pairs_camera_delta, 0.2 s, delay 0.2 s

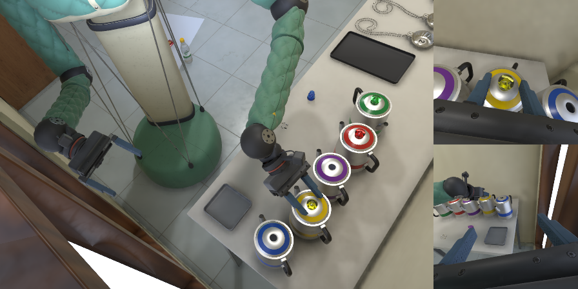R -232 68 823, 89 44 -7, -43 80 -42, 110. L 238 147 835, 66 74 13, -71 67 -24, 50. Camera 981, -16 -49 -86

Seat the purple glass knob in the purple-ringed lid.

R: position x=-1 y=-1 z=+0 rotation rx=-0.1 ry=+0.1 rz=+0.0 | L: position x=-30 y=-38 z=-4 rotation rx=+12.5 ry=+8.9 rz=-3.5
